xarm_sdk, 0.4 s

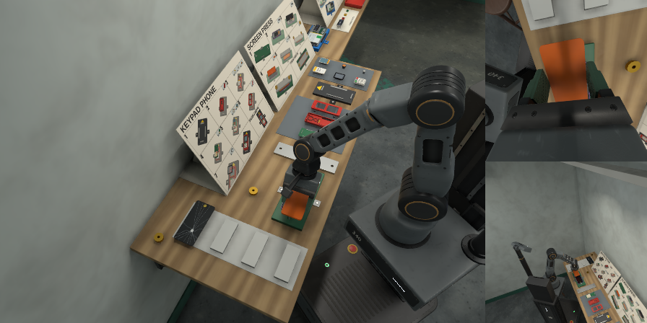R 295 -209 106, 26 19 -95, 58 -82 0, 63. Base. Camera 701 209 1035, -29 -54 -79, -86 50 -2
arm.set_servo_cartesian([294.7, -209.4, 105.8, -179.8, -18.5, 35.3])
arm.set_gripper_position(572)
base.move(0.0, 0.0, 0.0)

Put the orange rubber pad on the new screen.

arm.set_servo_cartesian([253.8, -253.0, 62.5, -179.8, -18.1, 34.5])
arm.set_gripper_position(522)
base.move(0.1, 0.0, 0.0)
